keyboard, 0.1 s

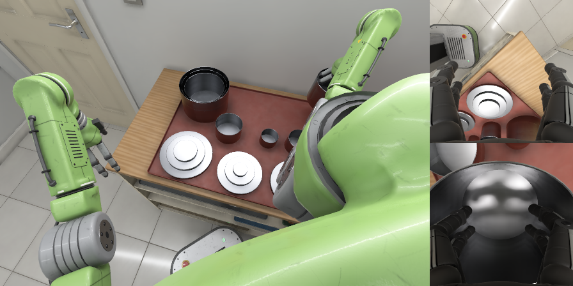R 439 565 543, 0 100 1, -93 0 36, 86, tips 18 -52 147, 18 50 148, -18 48 147, -18 -53 147. L -348 560 289, 0 100 0, -50 0 87, 126, tips 18 74 147, 18 -74 147, -18 -74 147, -18 74 147. Base. Head -30 60. Camera 740, 0 87 50, 100 0 0

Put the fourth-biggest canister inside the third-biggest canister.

R> a25 r3 w5 z26
